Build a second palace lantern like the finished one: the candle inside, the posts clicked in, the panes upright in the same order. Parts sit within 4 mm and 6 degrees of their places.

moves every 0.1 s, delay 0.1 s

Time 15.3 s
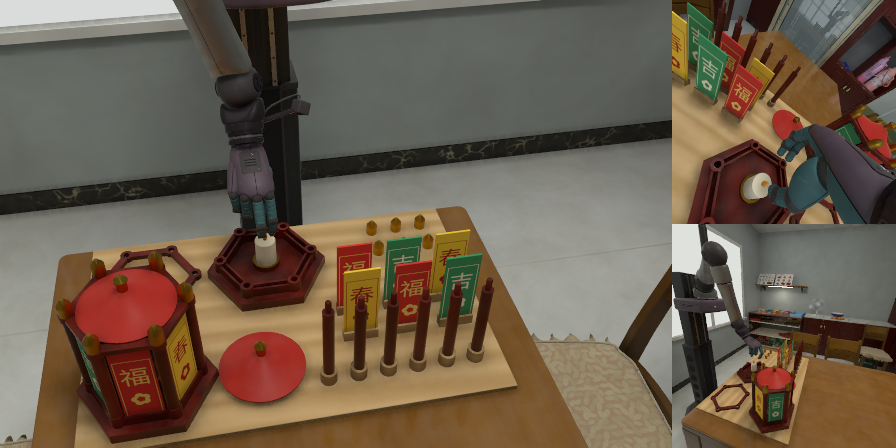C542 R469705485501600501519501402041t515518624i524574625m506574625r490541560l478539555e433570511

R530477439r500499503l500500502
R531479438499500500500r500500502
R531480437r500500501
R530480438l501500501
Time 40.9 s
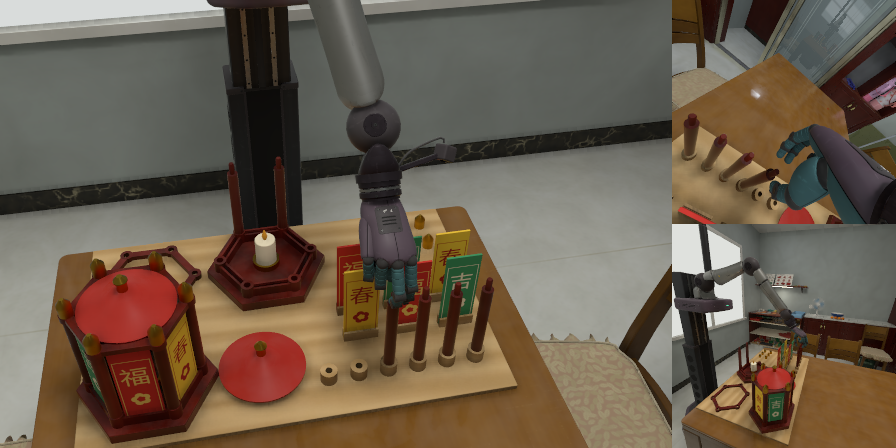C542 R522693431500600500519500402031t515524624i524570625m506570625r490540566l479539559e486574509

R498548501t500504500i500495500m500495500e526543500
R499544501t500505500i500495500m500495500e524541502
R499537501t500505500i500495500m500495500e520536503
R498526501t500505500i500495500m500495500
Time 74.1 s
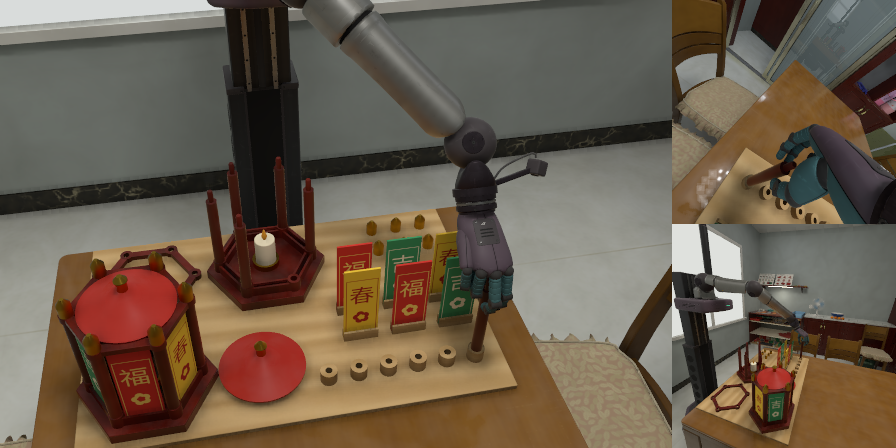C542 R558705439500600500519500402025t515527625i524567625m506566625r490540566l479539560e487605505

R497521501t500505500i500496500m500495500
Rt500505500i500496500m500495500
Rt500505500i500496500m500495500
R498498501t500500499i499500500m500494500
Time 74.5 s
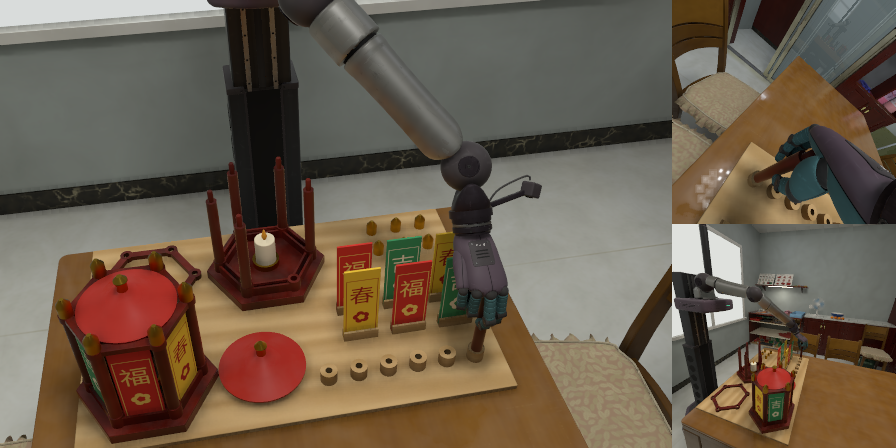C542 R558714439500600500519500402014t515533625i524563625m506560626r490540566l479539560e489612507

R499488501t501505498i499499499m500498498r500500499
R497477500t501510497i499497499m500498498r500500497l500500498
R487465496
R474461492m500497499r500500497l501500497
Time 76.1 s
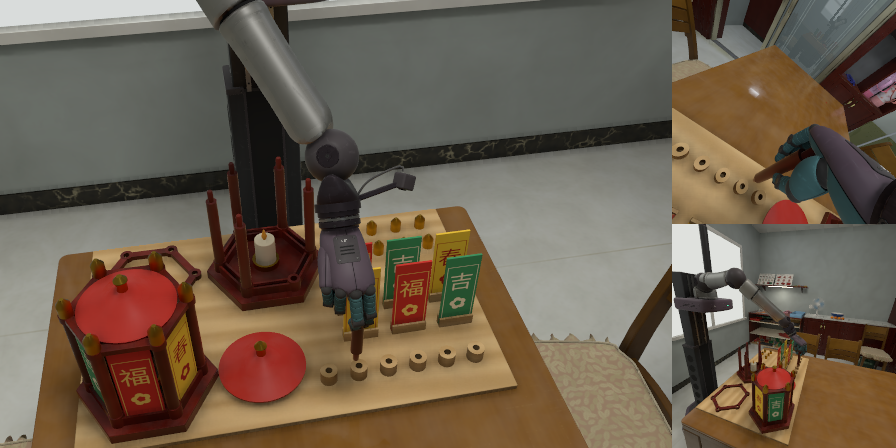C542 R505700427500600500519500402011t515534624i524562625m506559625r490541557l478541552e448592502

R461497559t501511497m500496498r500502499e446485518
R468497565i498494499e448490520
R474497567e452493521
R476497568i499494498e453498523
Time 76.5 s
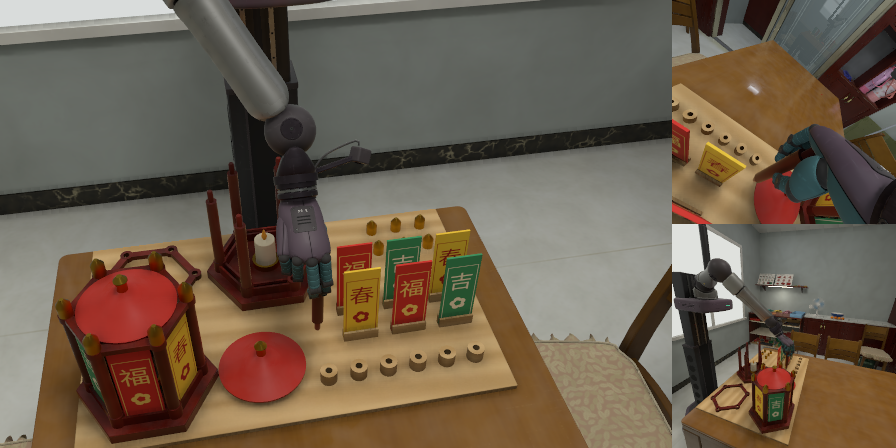C542 R491699443500600500519500402011t515535624i524562625m506559625r490543556l478542551e430587508

R478497568e456500524
R479498565e460502524
R483504554e469506519
R488509539e479511513
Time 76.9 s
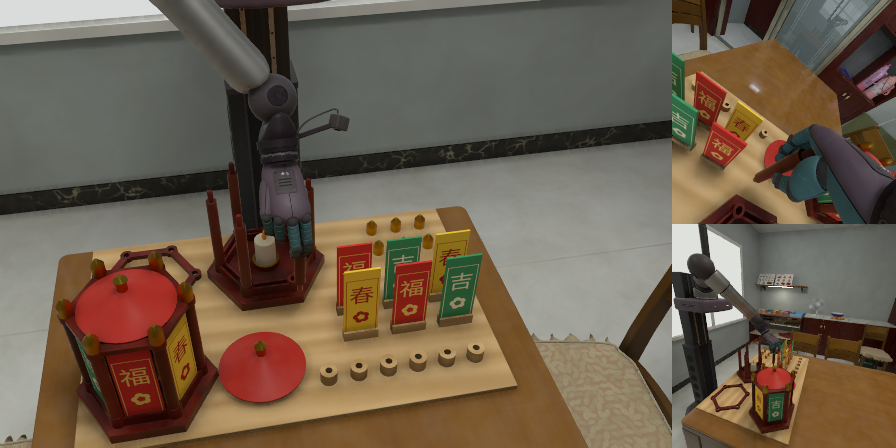C542 R483699464500600500519500402011t515535624i524562625m507559625r490543556l478542551e415586515

R494509523
R497506511
hold
hold
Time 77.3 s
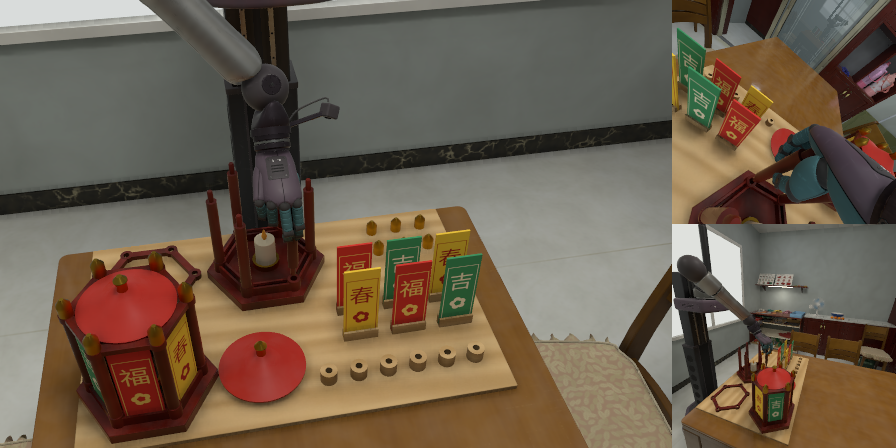C542 R480701474500600500519500402011t515535624i524562625m507559625r490543556l478542551e410589519

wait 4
R500500500
hold
hold
hold
R501500502
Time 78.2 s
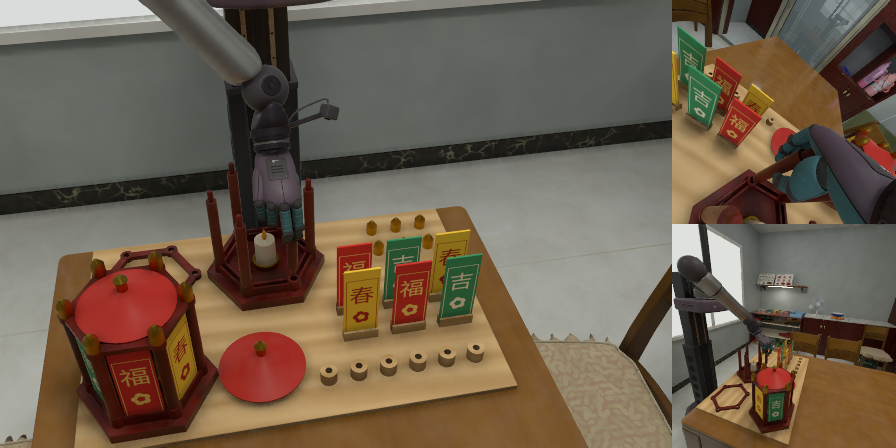C542 R480701474500600500519500402011t515535624i524562625m507559625r490543556l478542551e410590519

R502501502
R502503502
R501505501
R500508501
R500509501
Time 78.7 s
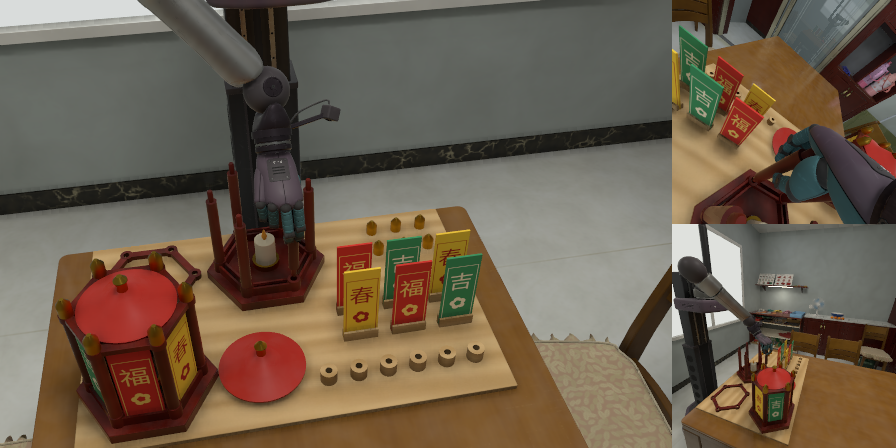C542 R481702474500600500519500402011t515535624i524562625m507559625r490543556l478542551e410591518

R499510501
R497510500
hold
hold
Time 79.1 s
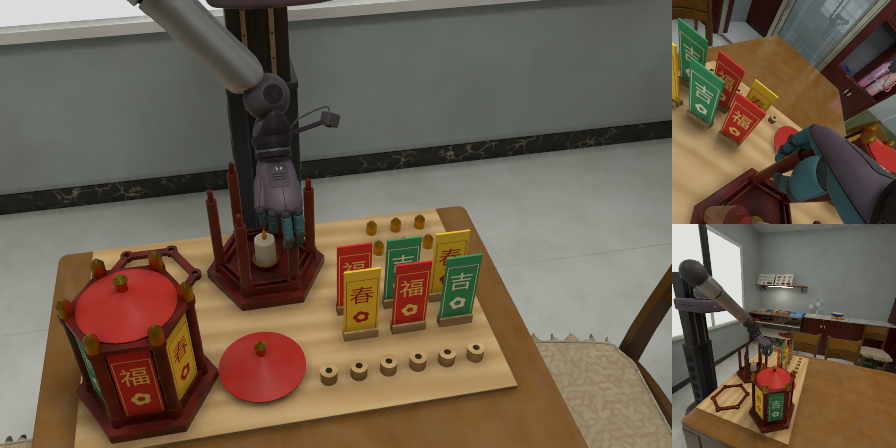C542 R481706474500600500519500402011t515535624i524562625m507559625r490543556l478542551e410593518

hold
hold
R500506501t502510497m500497499
R500512501t502508498i499495499
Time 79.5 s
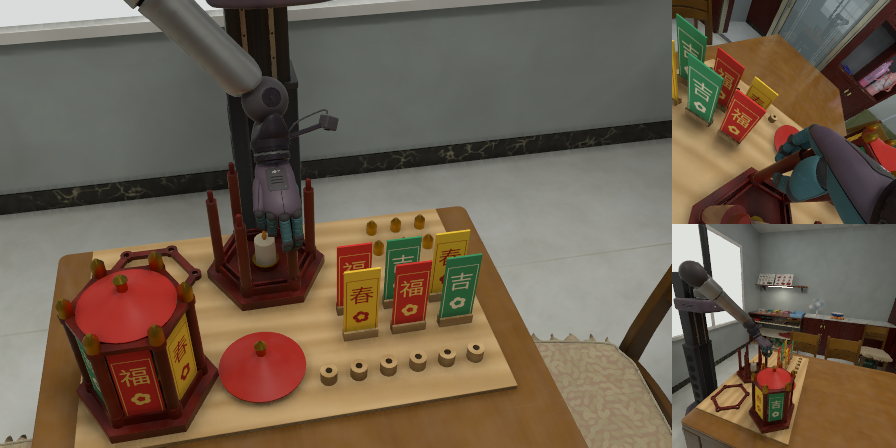C542 R480707474500600500519500402011t515535624i524562625m507559625r490543556l478542551e410594518

R500518501t502507498i499496499m500498499e500519499
R500519501t501506498r500500501
R499520501t501505499i499496499m500499500l500500501
R499523502i499497499r500499502
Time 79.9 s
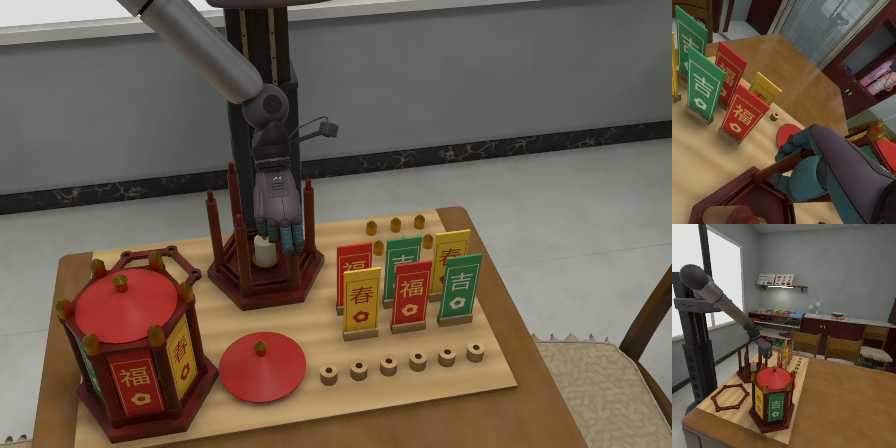C542 R480710474500600500519500402011t516534624i524562625m507558624r490543556l478542551e410598518

R499521501t500507498i500499500m500499500l501499502
R497518502t501508498r500499502
R495510502
R496503502500501499500i500501500l500500501e493506505
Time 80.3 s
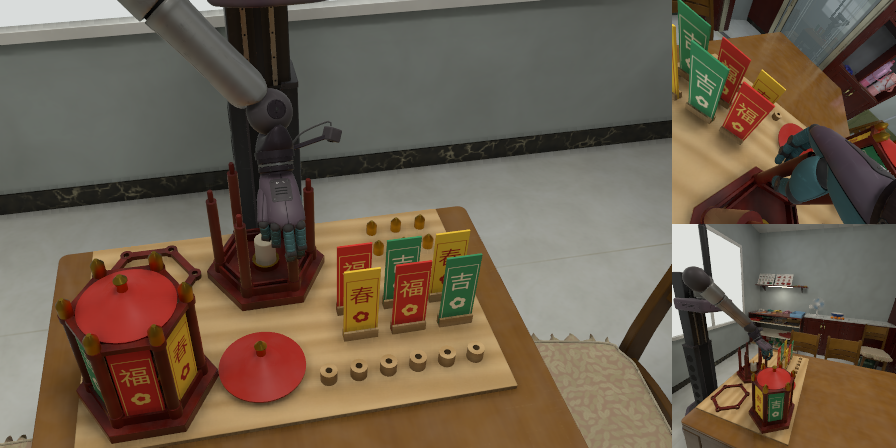C542 R481712474499600500520500402013t514531625i524560625m507558625r490542558l479541553e412599517

R496496502t501508498r500500501
R496491502
R496490502
Rt501506499
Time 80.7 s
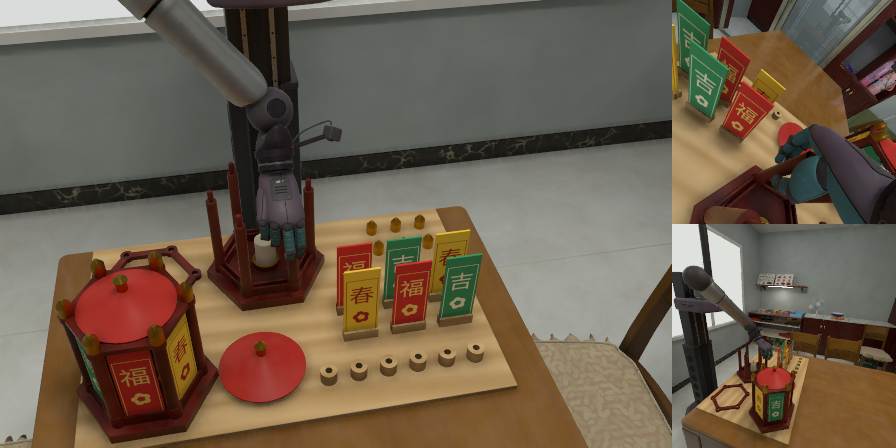C542 R481711474498600501519501402014t515532625i524561625m507560626r490542560l478541554e412598517

Ri500499500
Rt500504499i499497499
hold
hold
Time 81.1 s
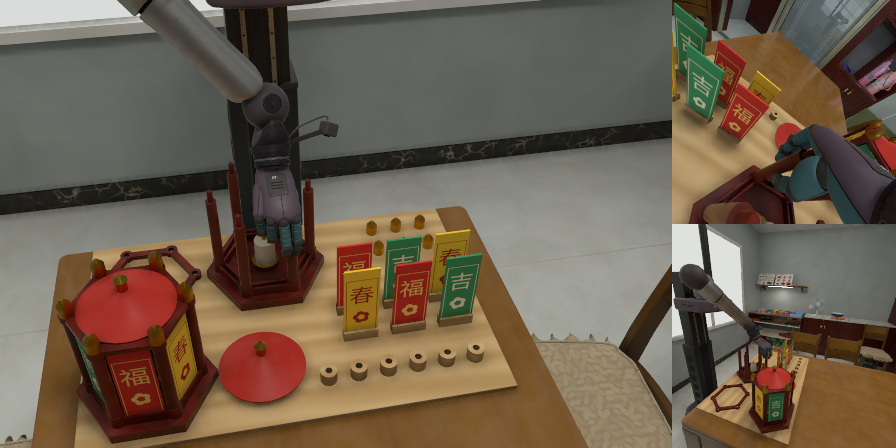C542 R480710474500600500519500402012t515534625i524563625m507559625r490542560l478541554e410597518

R500487501t500502500i500498500m500499500
R500474501t500501500i501500500m500501500
R500456501t500498500i500503500m500502500e501460504
R501444501t500496500i500505500m500505500e500447508
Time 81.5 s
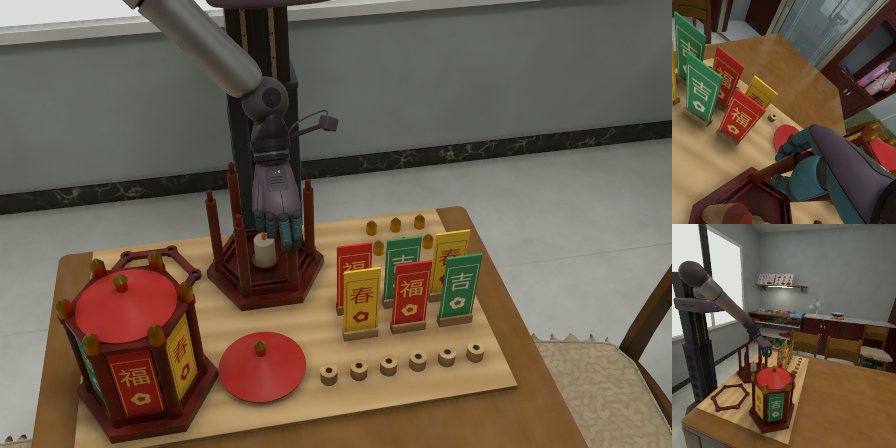C542 R480705474500600500519500402013t515533625i524563625m507559626r490542560l478541554e410594518

R501435501t500491500i500508500m500509500r500500502l500500501e503438512
R502432501t500493500i500504500l500500502e507432515
R508434499i500501500r500500503l500500503e514434514
R516443497t500499500i500498500l500500502e521444509
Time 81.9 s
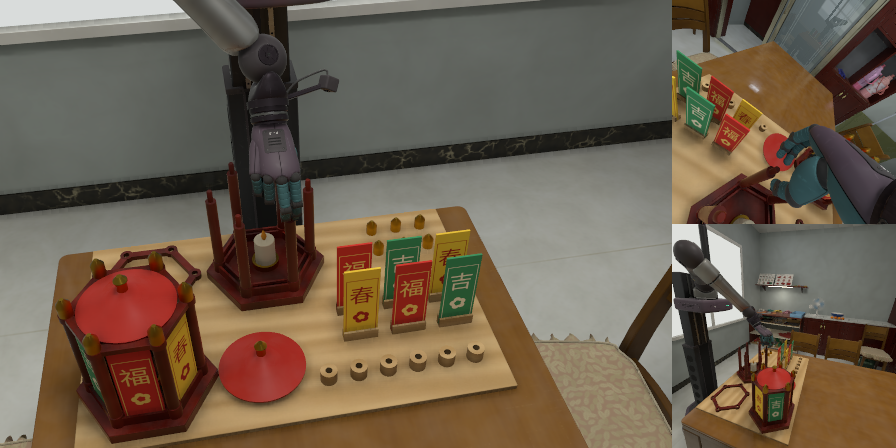C542 R480685474500600500519500402029t515525625i524570625m507568625r490542561l478541555e410576521

R531470492r500500502l500500502e528474492
R544498487r500500502e535507475
R553522484e538529464
R556533483e543541461
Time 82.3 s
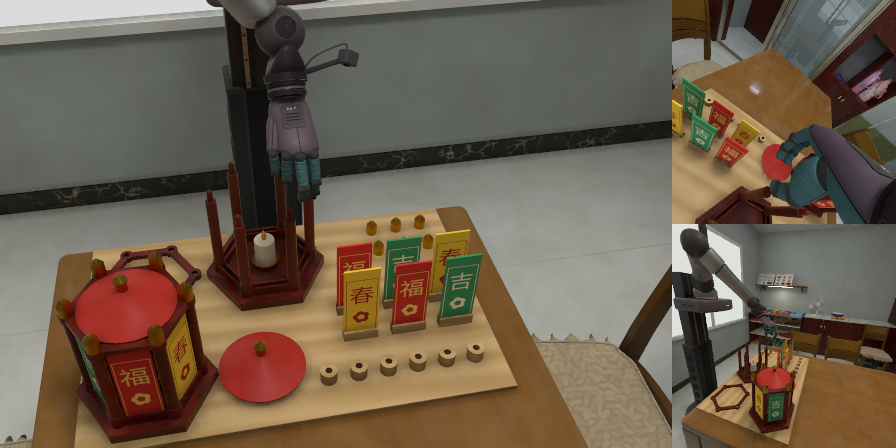C542 R490676471500600500519500402029t514525625i524568625m507569625r490542564l478541558e418565521

R551539486r500499501l500499501e541546465
R543541489499500500500e537547471
R529544493r500499501l501499501e527545479
R516544496l501499501e517542486
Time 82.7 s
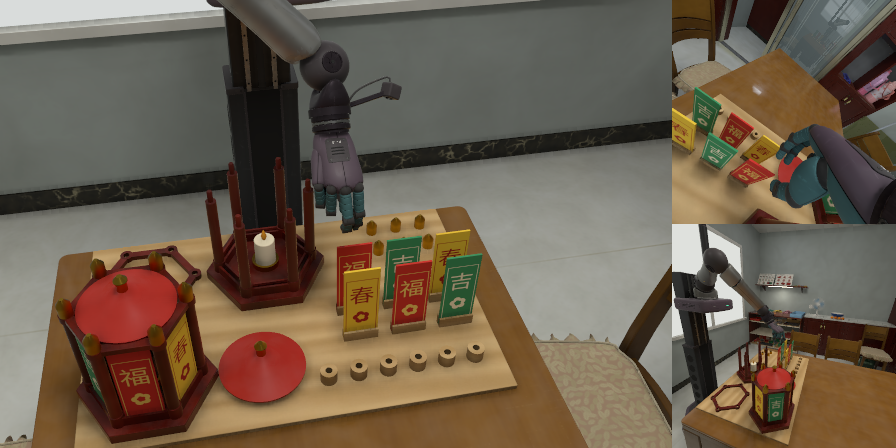C542 R506689466500600500519500402029t514525625i524568625m507569625r490541565l478540559e431578509

R507541499e510538491
R502535500e506532494
R501523501e505521496
Re503512498
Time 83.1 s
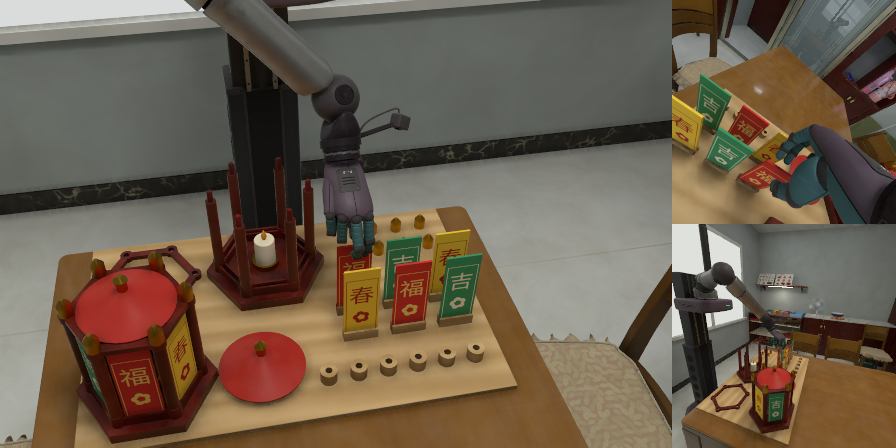C542 R509701465500600500519500402029t514525625i524568625m507569625r490540566l479539560e435590506

hold
R499501501
hold
hold
Rt501506500i498498500m499497500
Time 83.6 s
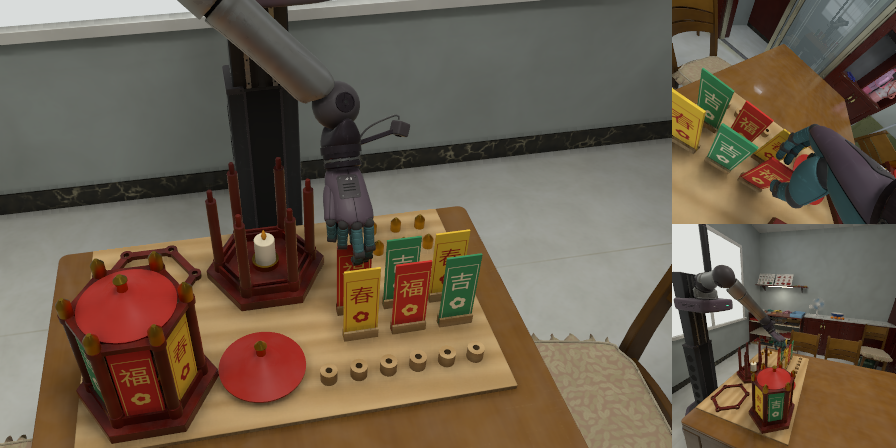C542 R509704465500600500519500402029t514525625i524568625m507569625r490540566l479539560e436593505

Rt501511498i498495499m499495498
Rt501511498m499495498
Rt502511497i500495499m499495498
Rt502511497i500495499m499495498
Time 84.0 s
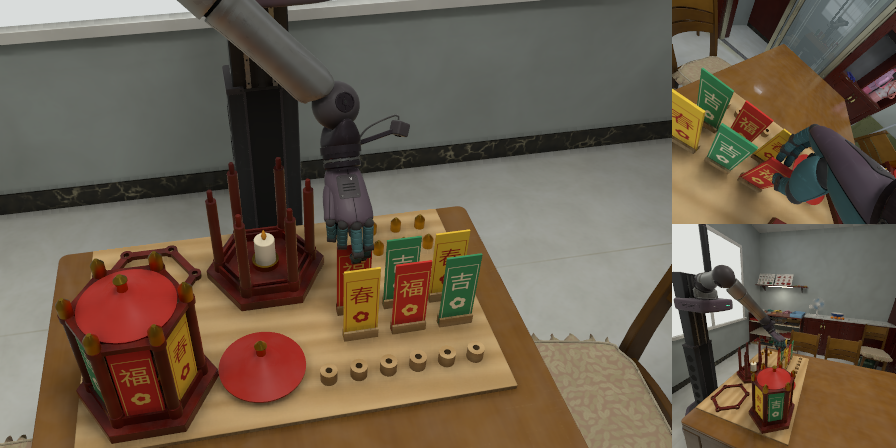C542 R509704465500600500519500402014t516535623i522564625m506564624r490540566l479539560e436593505

Rt502510497i500495498m499495498
Rt501508498i499495499m499495498
Rt501508497i499495498m500495497
Rt501509497i499495498m500495498
Rt500510496m500495498
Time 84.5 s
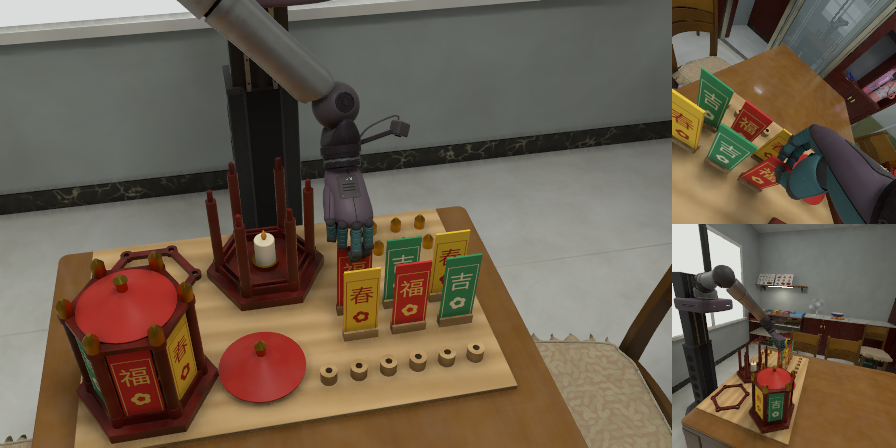C542 R509704465500600500519500402000t517544621i522559623m504559622r490540566l479539560e436593505

Rm499495498
hold
Rm500495497
hold
R499497501
R499487501
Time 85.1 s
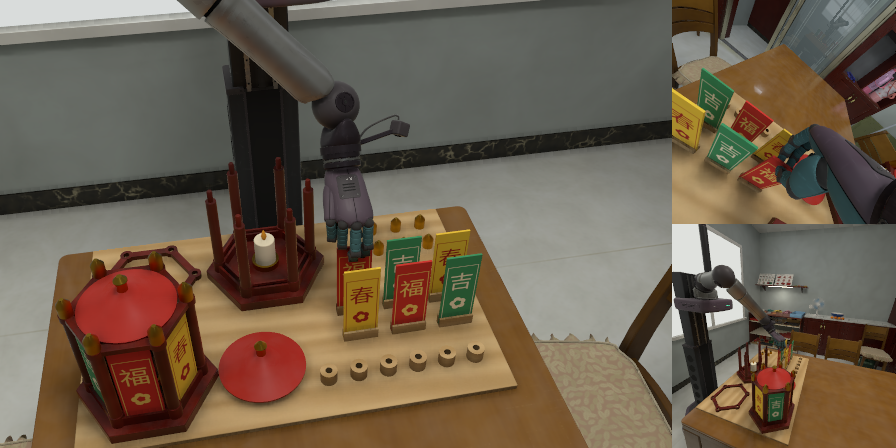C542 R509704465500600500519500402000t516544621i522559623m503559622r490540566l479539560e436593505

R499474501
R500457501e496465506
R500443501e494453510
R500434501e495446514
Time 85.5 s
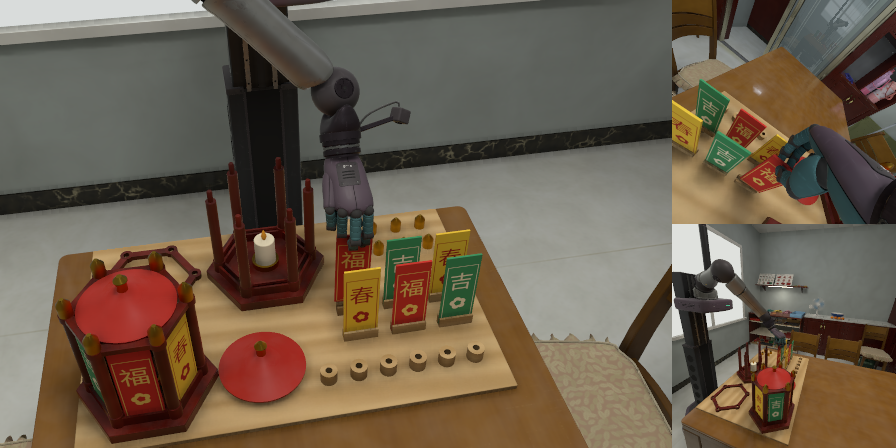C542 R509695465500600499519499402000t517545621i522560623m504558621r490540566l479539560e435588506

R499429502e495442518
R496429505e493441523
R492431510e490444527
R481441522500499500500
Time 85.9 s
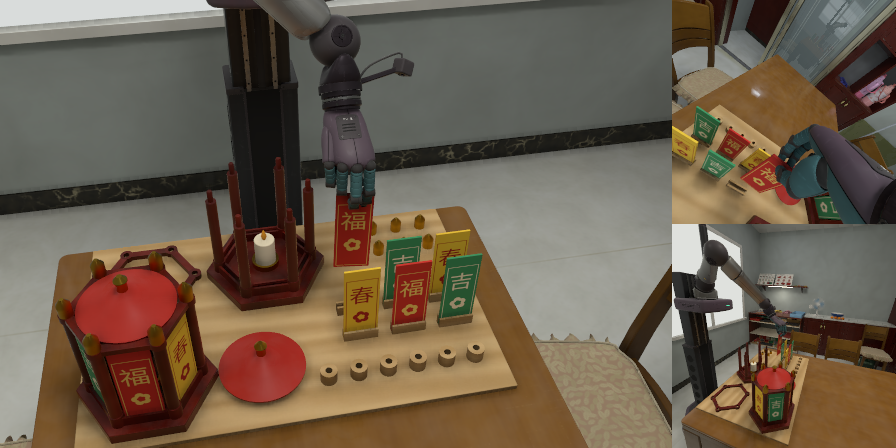C542 R508673466500600499519499402000t517545621i522560623m504558621r490540566l479539560e433570511

R470452533500498500500
R461462543500497500500
R456468547500497499500e465460551
R455472550500497499500e465462556
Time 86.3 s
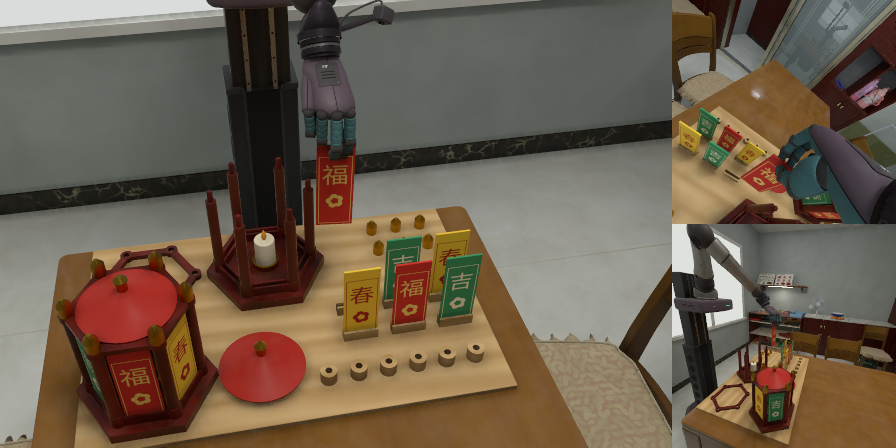C542 R499658475500600499521499402000t517545621i522560623m504558621r490540566l479539560e426553523

R455474550500497499500e468463562
R455474550e474461570
R455473550500497500500e482459579
R455473551500497500500e492457587
